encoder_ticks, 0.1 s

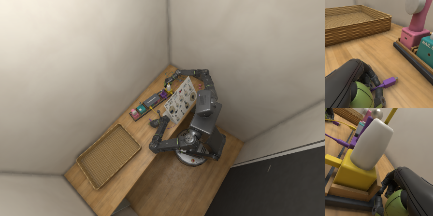R joints 58 62 -75 70 141 -45 -74, 545 -338 20, 14 31 -94, 64 70 32, 0, tips 17 37 106, 19 57 108, 7 43 75, -10 40 66, -21 39 59. L joints 62 30 -96 110 13 -98 158, 498 117 -2, 51 -24 -83, -47 -88 -3, 0, tips 18 -39 107, 18 -57 108, 6 -43 74, -10 -40 66, -21 -39 60. Torso joints 446. Base. Camera 42 524 1449, 26 -37 -89, -88 -46 -7
2711,2759,1191,2840,3648,1541,1203,0,17,37,106,19,57,108,7,43,75,-10,40,66,-21,39,59,2756,2394,950,3302,2200,931,3846,0,18,-39,107,18,-57,108,6,-43,74,-10,-40,66,-21,-39,60,446,0,0,2048

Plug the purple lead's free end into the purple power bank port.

2711,2759,1191,2840,3648,1541,1203,0,17,37,106,19,57,108,7,43,75,-10,40,67,-21,39,59,2755,2395,949,3301,2198,933,3847,0,18,-43,104,19,-52,106,6,-43,73,-10,-40,65,-21,-39,59,446,0,0,2048
